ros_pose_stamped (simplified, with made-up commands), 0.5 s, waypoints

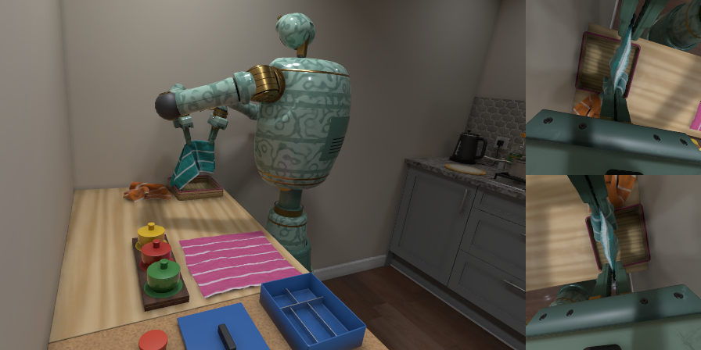R 404 82 253, 15 21 -96, 90 -44 4, 9. L 449 174 250, -8 -26 -96, -90 43 -4, 2. Base. Camera -599 1130 537, 53 -80 -28, -81 -58 10
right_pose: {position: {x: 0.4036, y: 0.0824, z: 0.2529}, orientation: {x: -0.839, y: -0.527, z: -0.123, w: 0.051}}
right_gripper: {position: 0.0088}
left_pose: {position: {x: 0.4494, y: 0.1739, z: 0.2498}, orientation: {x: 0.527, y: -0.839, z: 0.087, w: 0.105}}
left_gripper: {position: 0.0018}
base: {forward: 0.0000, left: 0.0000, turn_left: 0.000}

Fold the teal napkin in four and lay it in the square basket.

right_gripper: {position: 0.0048}
left_gripper: {position: 0.0000}
base: {forward: 0.0002, left: -0.0002, turn_left: 0.000}
